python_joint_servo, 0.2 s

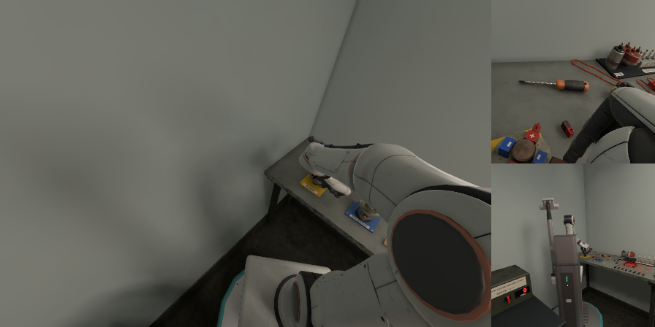R joints 0 -5 136 -67 55 114, 497 -125 880, 26 2 -97, 5 -100 -1, 0, tips 21 51 176, 23 79 178, 9 65 89, -15 61 79, -31 59 72. Torso joints 418. Base. Camera 19 168 1484, 67 10 -73, 14 -99 0
arm.servo_j([-0.002, -0.095, 2.369, -1.176, 0.956, 1.998])
arm.gripper.move(0.000)
arm.move_thumb(0.021, 0.051, 0.176)
arm.move_index(0.023, 0.079, 0.178)
arm.move_middle(0.009, 0.065, 0.089)
arm.move_ring(-0.015, 0.061, 0.079)
arm.move_little(-0.031, 0.059, 0.072)
torso.move(0.418)
base.move(0.000, 0.000, 0.000)

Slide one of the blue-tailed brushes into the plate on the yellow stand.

arm.servo_j([-0.001, -0.085, 2.375, -1.187, 0.938, 2.022])
arm.move_thumb(0.023, 0.069, 0.170)
arm.move_index(0.026, 0.061, 0.172)
arm.move_middle(0.009, 0.064, 0.089)
arm.move_little(-0.030, 0.059, 0.073)
